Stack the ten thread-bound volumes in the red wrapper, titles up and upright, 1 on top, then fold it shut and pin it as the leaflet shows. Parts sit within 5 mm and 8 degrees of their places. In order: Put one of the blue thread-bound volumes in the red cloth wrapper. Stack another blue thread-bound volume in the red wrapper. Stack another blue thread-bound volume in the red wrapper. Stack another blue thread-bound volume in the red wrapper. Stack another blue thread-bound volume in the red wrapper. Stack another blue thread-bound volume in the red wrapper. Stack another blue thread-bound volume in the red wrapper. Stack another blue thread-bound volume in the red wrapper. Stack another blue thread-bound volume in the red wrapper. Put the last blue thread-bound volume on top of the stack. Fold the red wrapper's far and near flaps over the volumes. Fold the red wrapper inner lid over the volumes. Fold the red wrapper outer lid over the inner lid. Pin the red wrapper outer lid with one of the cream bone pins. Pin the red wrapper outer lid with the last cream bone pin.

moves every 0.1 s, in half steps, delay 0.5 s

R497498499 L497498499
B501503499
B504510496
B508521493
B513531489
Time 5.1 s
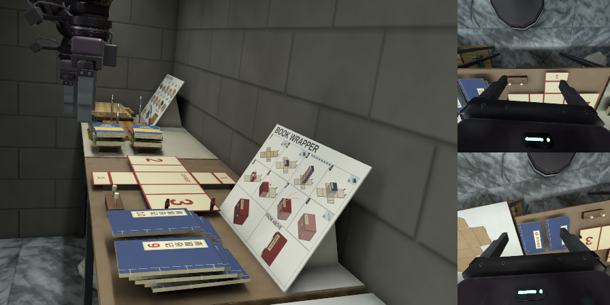C514 R443539431500600500475500597110e381466387 L400555529500600500475500597110e333472562

B517540486
B519547484
B521552482
L496498498 B524556480
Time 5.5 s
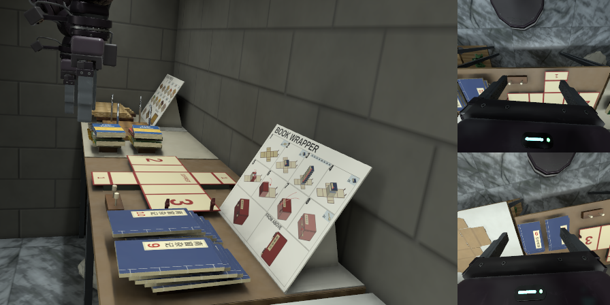C514 R443539432500600501476500597110e380466388 L401555531500600500476500597110e334472564

B525558479
B525559479
R498500501 B524558480
B522555481
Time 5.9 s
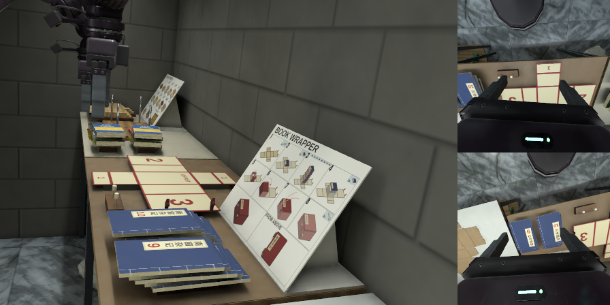C514 R445539447500600500480500598110e380466404 L408556548500600500480500598110e341472581

B520550482
B518544484
B515536487
B511526491
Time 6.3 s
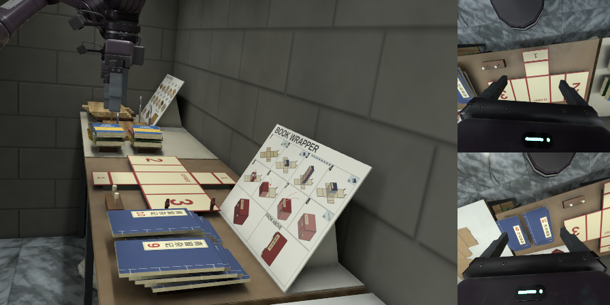C514 R449539466500600500487500599110e381466426 L418555568500600500487500599110e354472605

B507517494
hold
hold
hold
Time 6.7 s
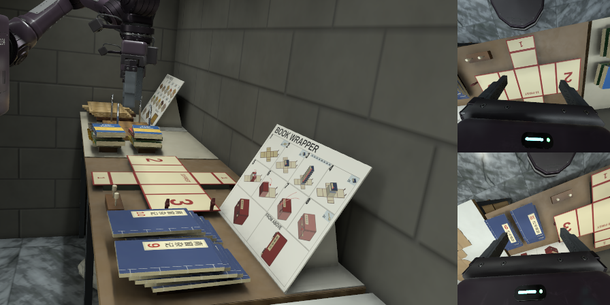C514 R452539482500600500492500600110e383466446 L427556586500600500492500600110e365472627

hold
hold
hold
hold
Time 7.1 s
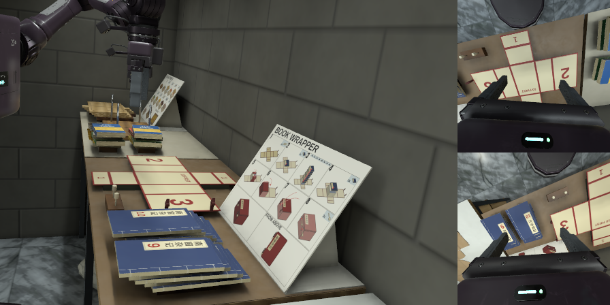C514 R454539486500600500493500600110e384466453 L430556590500600500494500600110e370472634

hold
hold
hold
hold
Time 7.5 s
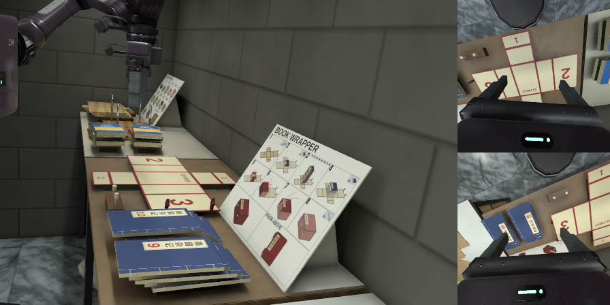C514 R454539485500600500493500600110e384466453 L430555589500600500493500600110e370472634

R498490501e506492506 L498490501e505492497
R498474501e506476506 L498474501e505476497
R497460499e506464506 L497460499e505462497
R494452499e504458507 L496452498e504458495
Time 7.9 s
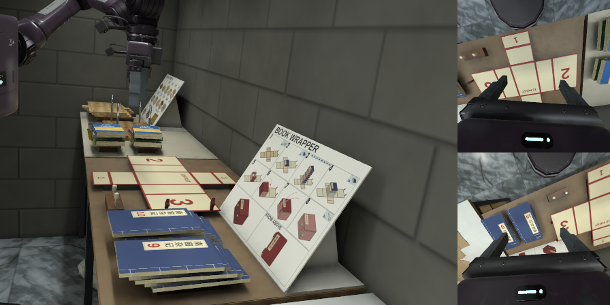C514 R454539485500600500493500600110e384466453 L430555589500600500493500600110e370472634

R494452499e504460507 L497452499e504458495
R497462499e506464506 L497462499e505462497
R500478500e508474502 L497478499e508472497
hold
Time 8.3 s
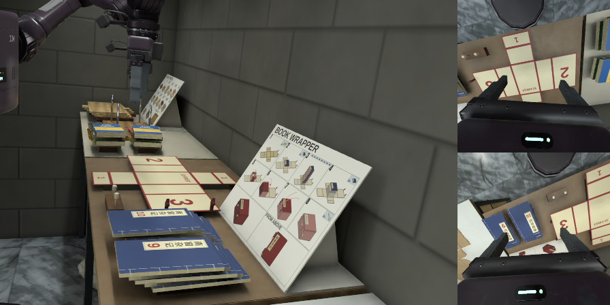C514 R454535485500600500493500600110e384463453 L430551590500600500493500600110e370469634

hold
hold
hold
hold
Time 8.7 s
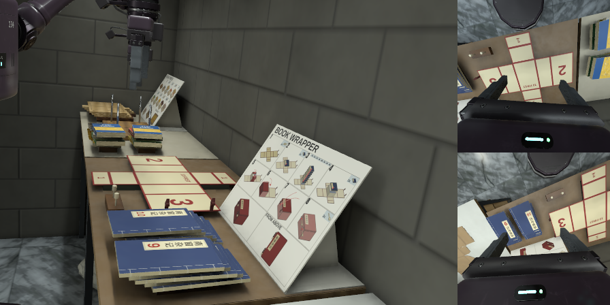C514 R454526485500600500493500600110e384454453 L430542589500600500493500600110e370460634

R495506496497494495500 L499502503502508496500
R494518490495486492493 L503508508505516492500
R492526486493480488500 L503514512507522489500
R491532482490478485488 L504516514509528485500
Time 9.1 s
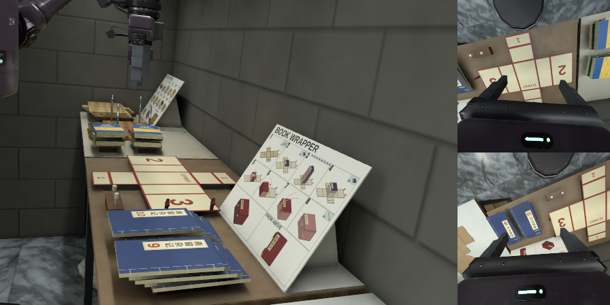C514 R454526485500600500493500600110e384452453 L430542589500600500493500600110e370458634

R491534482488474481500 L504518514511532484500
R489536483488474481483 L504518514511532484500
R489536483491474482500e495526458 L507518515509532485500
R492536484491474482495e499536453 L507518515508530483500e496522524
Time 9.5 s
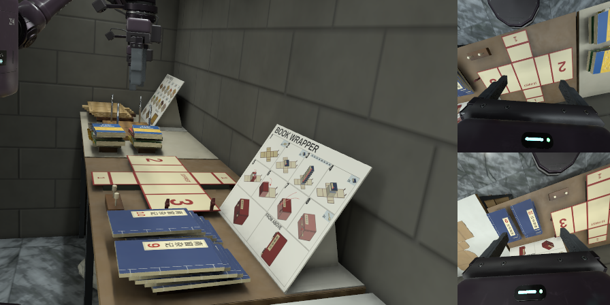C514 R453529484504600497486503599110e383453450 L431544591504600502502498600110e370459634

R494538483488474481500e501538457 L506518513508530483500e497532530
R492536484488472481495e498538459 L504518514511532484500e498536532
R490534485488472481500e493532462 L504518514511532484500e495532529
R489534486488474481495e494536464 L504516514509530485500e490532530
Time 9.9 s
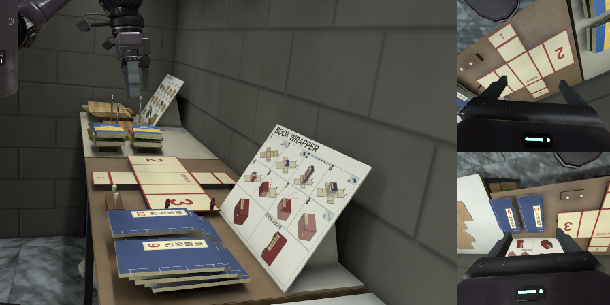C514 R452537480519598491469515594093e380455443 L432548594517598507525488596110e367459637

R490536485489474483500e495544461 L506516513509532485500e489538531
R490536485489474483495e492552458 L507518512511532484500e489548535
R490534485488474481500e489558455 L506518510510530482500e487558539
R492534486488474481495e482562457 L505518511508530483500e480562540
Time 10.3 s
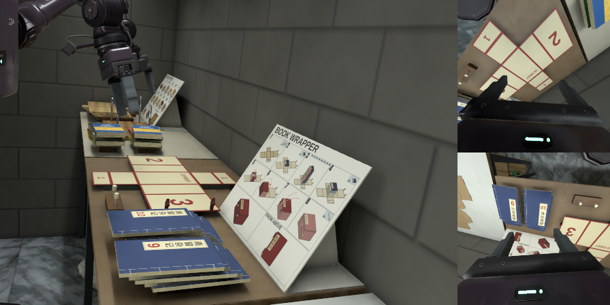C514 R451545476535593489453528583083e378463432 L434552597531595509545477586110e366465644

R492536486489474483500e475568457 L503516512509532485500e473560536
R490534487489472483495e465574456 L503516512511532484500e466560533
R490534487490472480500e454578456 L505516511511532484500e461560529
R490534487490474480495e441584459 L505516511509532485500e455560526
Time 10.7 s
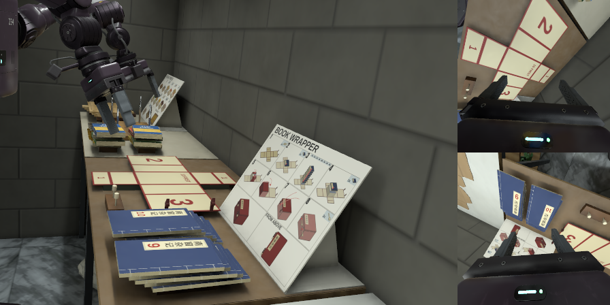C514 R449554473549586489442542569073e376472423 L436556600545589506561464571110e363474651

R490534487489474483500e427588466 L505516511509530485500e450556522
R490534487488472481495 L504516510510532482500
R490534487488472481500 L504516510510532482500
R488534489490472480496 L502516511509532485500
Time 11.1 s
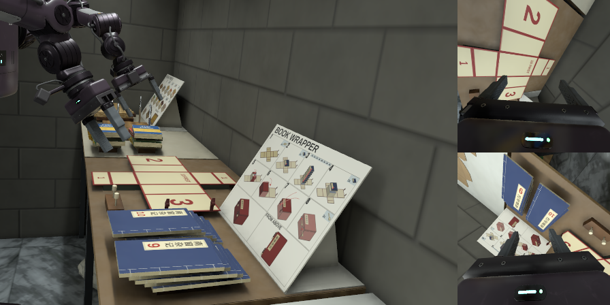C514 R447562470563578494435556552063e370488412 L438561602556583500571451551110e356488660

R488534489490472480500e413532500 L502518511509532485500
R490534487488474481495e443506503 L504518510510532482500
R491534489488472481500e462496503 L504518510510532482500
R491532489490472480495e477486500 L504516510511532484500
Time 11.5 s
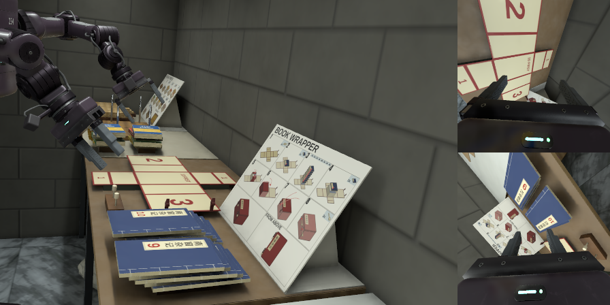C514 R445570467573568502435568533053e353507405 L439564605565575491574439529110e345501665

R488534489490472480500e493482500 L504516510509532485500
R488534489490472480495e509486499 L501516509509532485500
R489532490490474480500e518486498 L501516509511532484500e488502500
R488530491489476483500e524490497 L501516509509530485500e495494503
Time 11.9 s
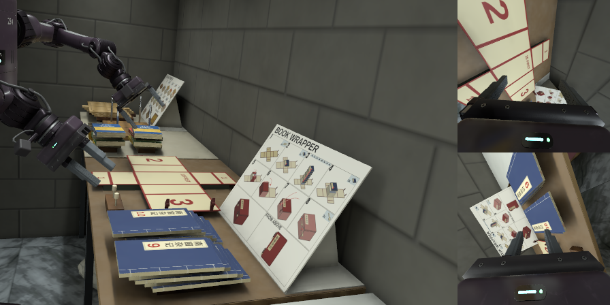C514 R443578464580559511440579514044e334515404 L440569607571568480570429506110e333509666

R490522495492482486500e522492498 L500512507507522489500
R492516495495488492500e520496497 L498508504505514492500
R495508496497494495500 L498502501501508494500
R497502499499498498497
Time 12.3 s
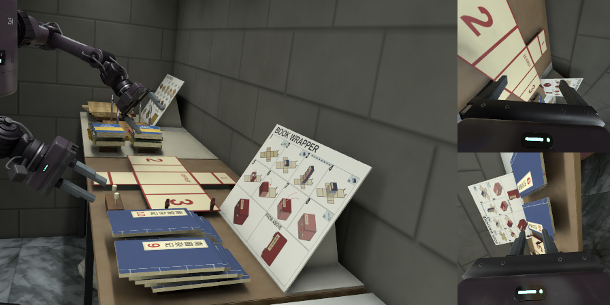C514 R441586461584548525451587495034e332512404 L441573609572562467560422484110e326512666

R498498501500498500497
R498498501500500500497
hold
hold
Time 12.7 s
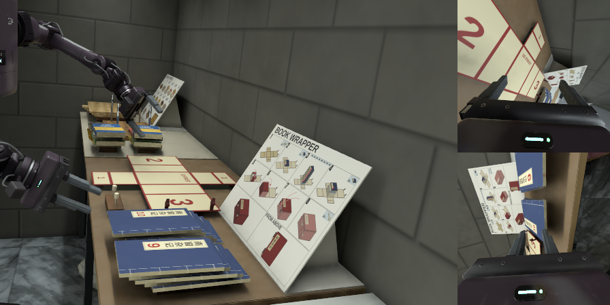C514 R439591460584543533460590485034e336510404 L442575610571558459550418472110e325511666

hold
hold
hold
hold
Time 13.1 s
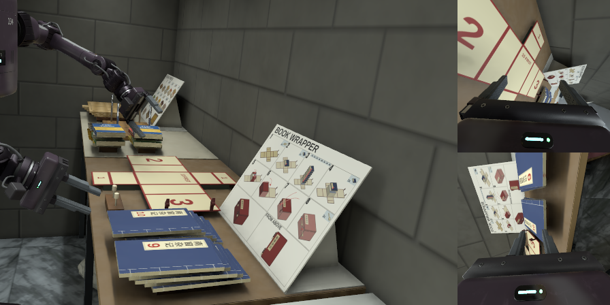C514 R439591460584542533461591484033e336510404 L441575610571557459549418472110e325512666

hold
R497498499 L496498500
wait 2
R497498499
hold
R500504500
R508530505
R518556510
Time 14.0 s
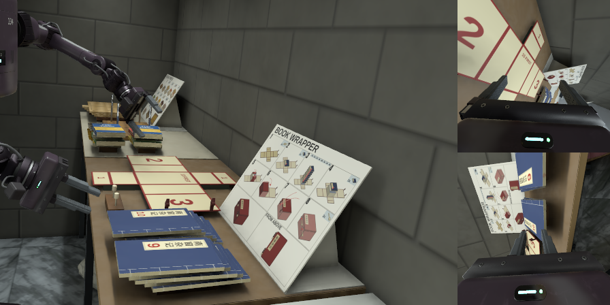C514 R439591460584542533461591484031e336510404 L441575610571557459550418472110e325512666

R526552512
R529536513e560522510 L500498500
R532516513e537520510 Le502496499
R533504515
R524500511
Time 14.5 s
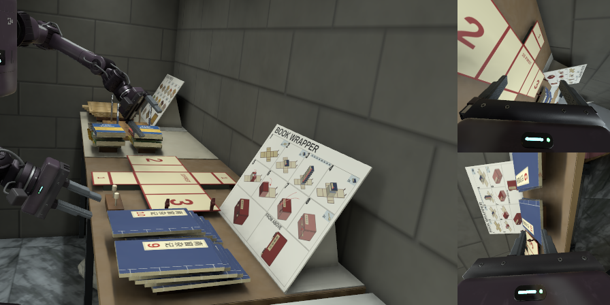C514 R440595461584542533461591484031e340511404 L441575610571557459549418472110e325512666

R516496507
R507494503
R500490500502500499500
R494478499505500492500
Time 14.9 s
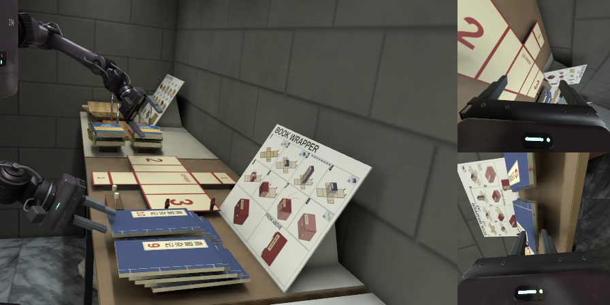C514 R448602464585542533461591484031e355515405 L441575610571557459550418472110e324512666

R496466500506500487491
R497456499507500481500
R500454500510500478500
R500470500507500484500
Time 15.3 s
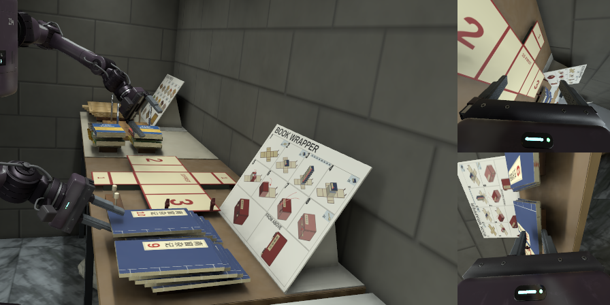C514 R451602465585542533461591484031e358516406 L441575610571557459550418472110e325511666

hold
hold
R497498499500500500478
hold
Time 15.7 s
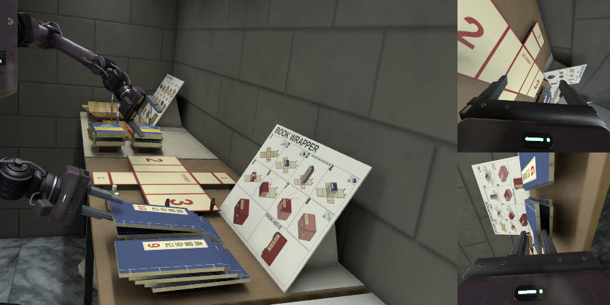C514 R451594465589531535471595489023e356516405 L441575610571557459550418472110e325511666

hold
hold
R498496501
R498480504
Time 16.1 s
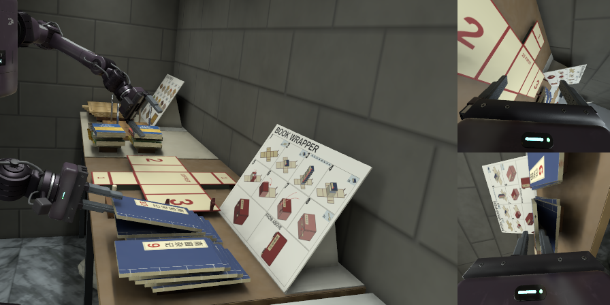C514 R451592465590526535476597491015e356516406 L441575610571557459550418472110e325511666

R495464508
R495462508
R495466508501500497500
R496478505
R498490501
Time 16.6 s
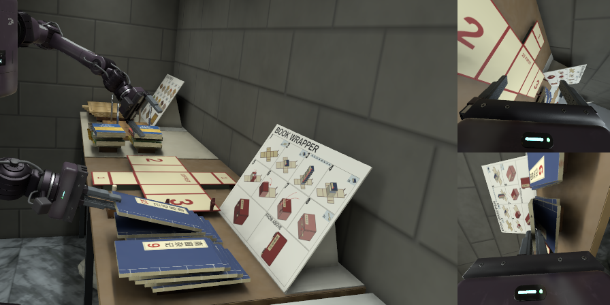C514 R451591465590527535475596491007e356516405 L441575610571557459550418472110e325511666

R500496500
hold
hold
hold
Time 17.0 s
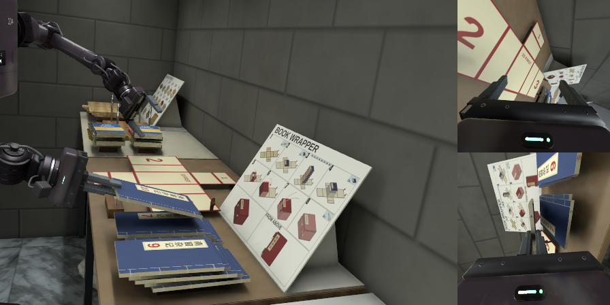C514 R450584467590526535476597491007e351513404 L441575610571557459550418472110e325511666

R494496525
R492494552
R489494577
R488498595
R486500603
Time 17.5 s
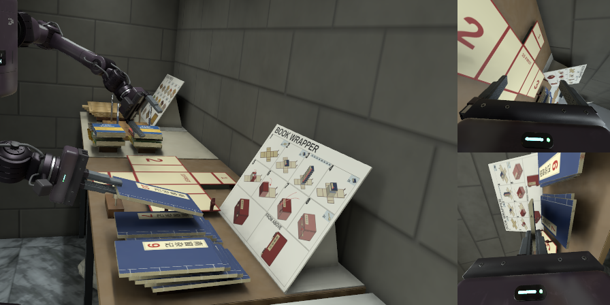C514 R451583467590526535476597491007e350513404 L441575610571557459550418472110e325511666

R486500603e583546538
R485500604e583550547
R486500606e581556558
R485502604
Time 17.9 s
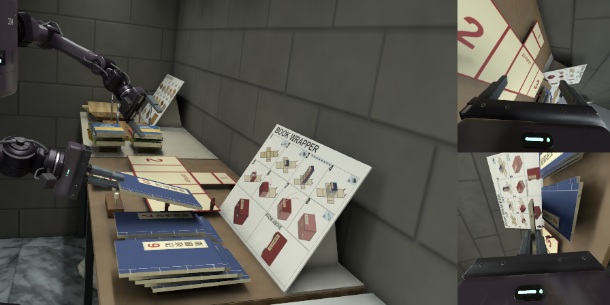C514 R449583477590526535476597491007e356515405 L441575610571557459550418472110e325511666

R486500603502502499500
R485500604e559568588
R486500603e552560595
R486500603e540558598
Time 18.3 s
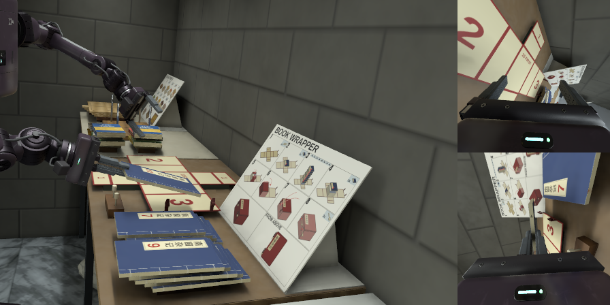C514 R447583500590526535476597491007e373526413 L441575611571557459550418472110e325511666

R485500604e520564596
R485500604e493576594
R485500601e477576592
R487506596e469566590
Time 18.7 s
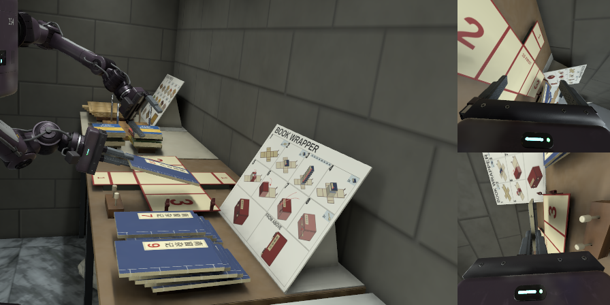C514 R445584524590526534476597491007e388540430 L441575611571557459550418472110e325511666

R488516590499500498500e474548591
R489532580
R488544568502500499500
R492542547
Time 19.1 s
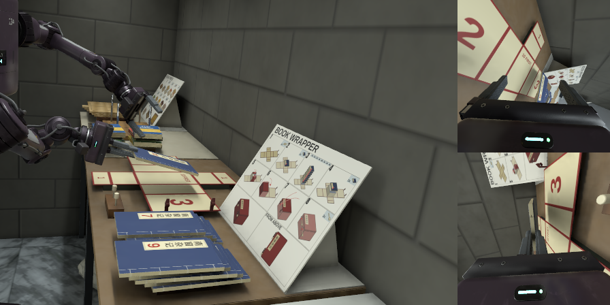C514 R442584548590526534476597491007e392555451 L441575611571557459550418472110e325511666

R494534528
R496520512
hold
hold
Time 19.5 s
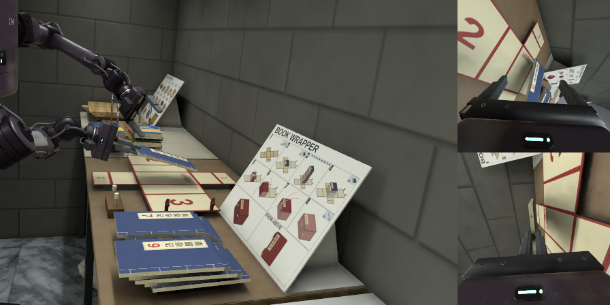C514 R440589569591526533476597491007e387567471 L441575611571557459550418472110e325511666

hold
R499498498
hold
hold
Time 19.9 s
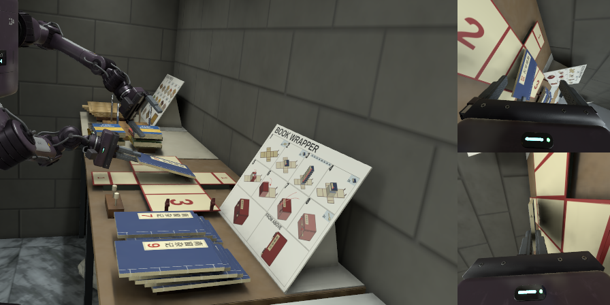C514 R439597577591526533476597492007e384570479 L441575611571557459550418472110e325511666

hold
hold
R498498497
hold
R498496497
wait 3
R499510498499500498500
R500522500497500499525
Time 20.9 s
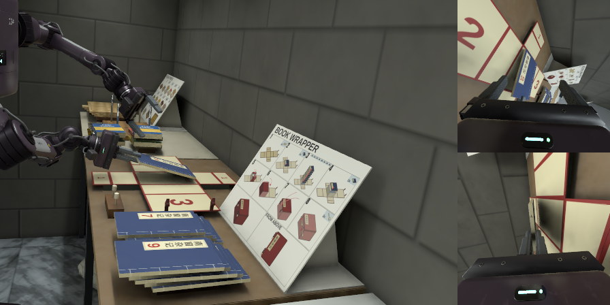C514 R439597577591526533476597492007e384570479 L441575611571557459550418472110e325511666

hold
R499502498
hold
hold
hold
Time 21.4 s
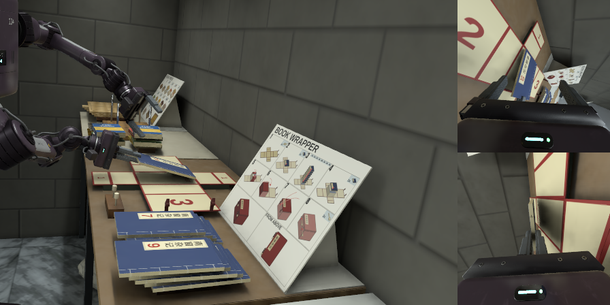C514 R439598576591526533476597491007e383570479 L441575611571557459550418472110e325511666

R497500499
R497512499496500512500
R499522498491500527500e505496490
R498528497490500532500e503498486
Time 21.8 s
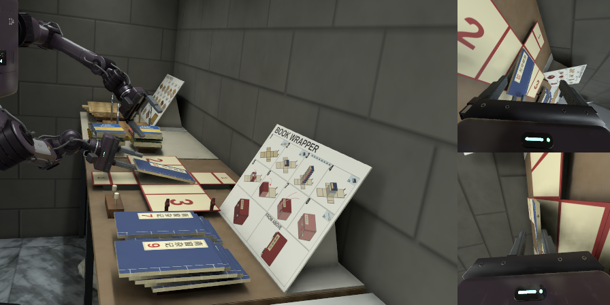C514 R440600577591526533476597490032e383570480 L441575611571557459550418472110e325511666

R492526495490500530500
R486516492493500519500
R480502491
R480498491
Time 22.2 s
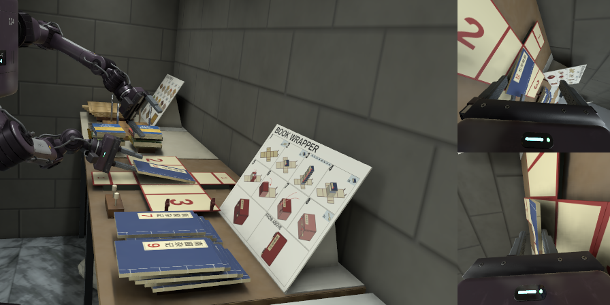C514 R440602577589533532469594488032e383570479 L441575611571557459550418472110e325511666

R487498494
R503498498
R518498503
R521498503
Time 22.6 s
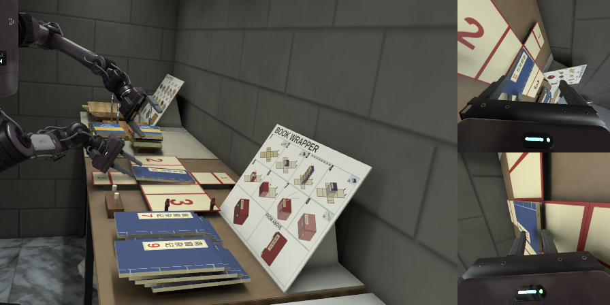C514 R438607576581550530453586483032e382570477 L441575611571557459550418472110e325511666

R514498503
R506498501
R502498499
hold
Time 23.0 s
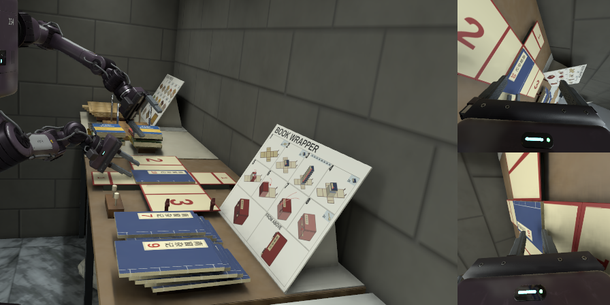C514 R437607576581550530453587482032e382571476 L441575611571557459550418472110e325511666

hold
hold
R489480486
R479462471
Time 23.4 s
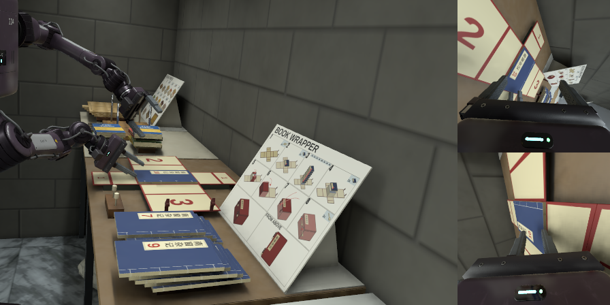C514 R440607576581550530453586483032e382570477 L441575611571557459550418472110e325511666

R475450452
R475448438
R486458421
R498476409501502497500e503476418
R507488401e492472404
R511494397501502497500e477468394
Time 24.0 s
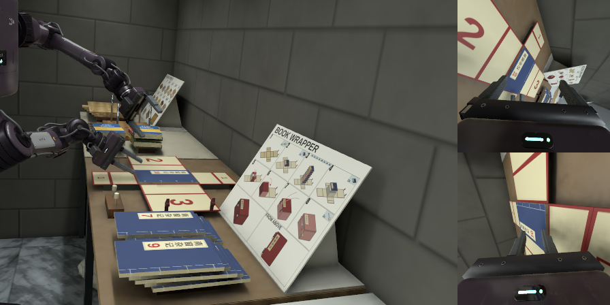C514 R438602573581550530453587483032e384569474 L441575611571557459550418472110e325511666

R513496396e467460391
R513496396501500497500e462450394
R513496396e458442399
R514496397501500497500e456432407
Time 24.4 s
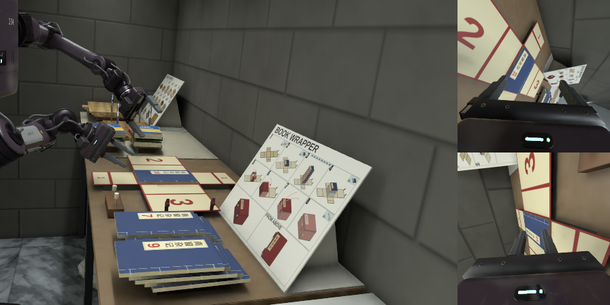C514 R435594557582550530453587483032e386565459 L441575611571557459550418472110e325511666

R512498398
R513498396502500499500
R513498396502502499500
R514496397501502497500
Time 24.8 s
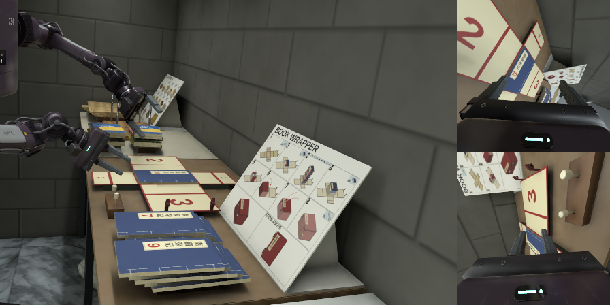C514 R438593534583548529455588483032e379556435 L441575611571557459550418472110e325511666

R512496398501500497500
R513496396501500497500
R513498396
R514498397502500499500
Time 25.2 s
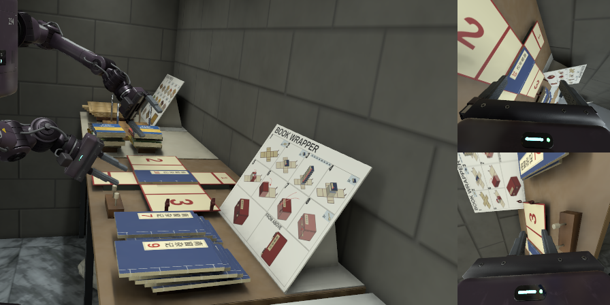C514 R441593511583547529456588484032e368539416 L441575611571557459550418472110e325511666

R514496397501500497500
R514496397501502497500
R514496397
R514496397501500497500
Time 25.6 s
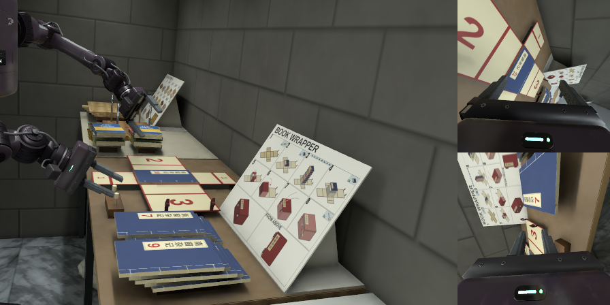C514 R444592488584545529457589485032e356523407 L441575611571557459550418472110e325511666

R514498397
R512498398
R511496401
R510496407501502497500
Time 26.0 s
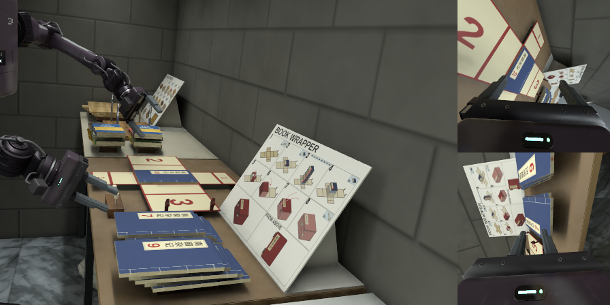C514 R447591464585544529458590486032e348511404 L441575610571557459550418472110e325511666

R509498428
R505500452500500500500
R503498475
R499498491
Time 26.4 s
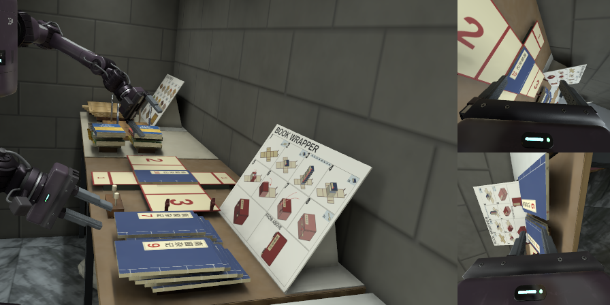C514 R450591441585543529459590486032e344504404 L441575610571557459550418472110e325511666

hold
hold
hold
hold
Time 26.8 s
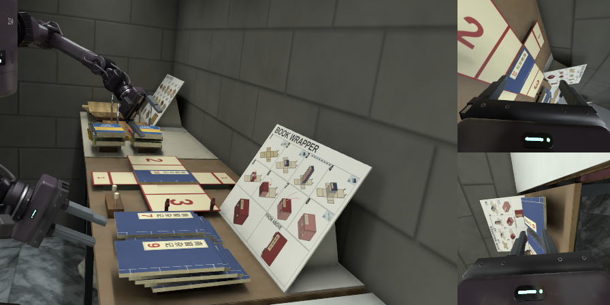C514 R452591425586542529460591487032e343503404 L441575610571557459550418472110e325511666

R498500504
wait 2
R498498501
hold
R501502502
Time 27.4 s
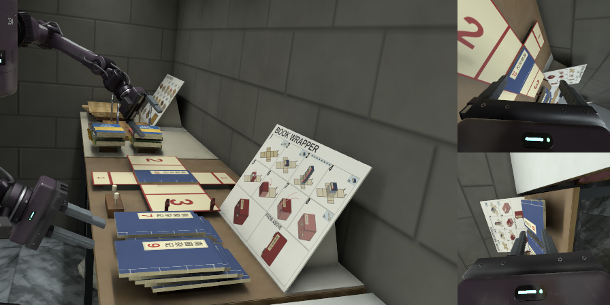C514 R452591424586542529460591487032e343503404 L441575610571557459550418472110e325511666

R509528506
R516552511
R524552511500502500500
R528534511
R532516513
R535504514
